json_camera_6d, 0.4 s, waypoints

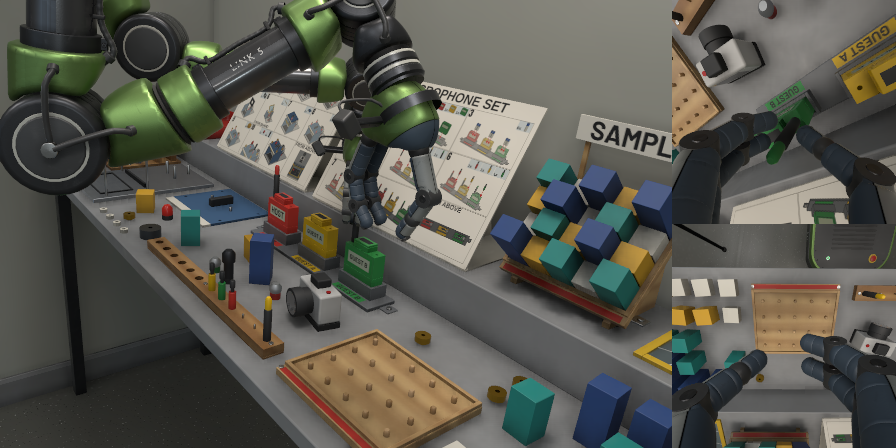R 59 -5 666, -8 93 36, -68 -31 66, 29, tips 0 -23 145, 12 22 146, -12 22 146. L 30 -15 1058, -10 99 4, 4 -4 100, 19, tips 0 20 145, 12 -14 145, -12 -19 147. Base. Camera 501, 8 -93 -36
{"right": {"position": [0.059, -0.005, 0.666], "rotation": [-0.730, 0.196, -0.655, -0.680, -0.314, 0.663], "gripper": 0.029, "thumb": [0.000, -0.023, 0.145], "index": [0.012, 0.022, 0.146], "middle": [-0.012, 0.022, 0.146]}, "left": {"position": [0.030, -0.015, 1.058], "rotation": [-0.994, -0.099, 0.038, 0.042, -0.037, 0.998], "gripper": 0.019, "thumb": [0.000, 0.020, 0.145], "index": [0.012, -0.014, 0.145], "middle": [-0.012, -0.019, 0.147]}, "base": [0.000, 0.000, 0.000]}

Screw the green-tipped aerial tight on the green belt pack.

{"right": {"position": [0.059, -0.005, 0.666], "rotation": [-0.730, 0.196, -0.655, -0.680, -0.314, 0.663], "gripper": 0.029, "thumb": [0.000, -0.024, 0.145], "index": [0.012, 0.023, 0.146], "middle": [-0.012, 0.022, 0.147]}, "left": {"position": [0.031, -0.014, 1.051], "rotation": [-0.568, 0.249, -0.784, -0.802, 0.045, 0.596], "gripper": 0.020, "thumb": [0.000, 0.019, 0.146], "index": [0.012, -0.018, 0.146], "middle": [-0.012, -0.018, 0.147]}, "base": [0.000, 0.000, 0.000]}
